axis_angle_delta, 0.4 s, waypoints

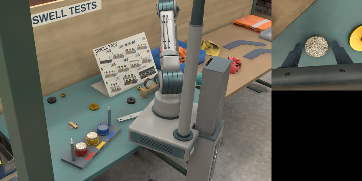R 193 -360 856, 0 0 -100, -78 -62 0, 65. Base. Camera -439 1325 1967, 39 -76 -53, -88 -47 2

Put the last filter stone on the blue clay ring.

position: 0.0 0.1 0.8; gripper: 3.8
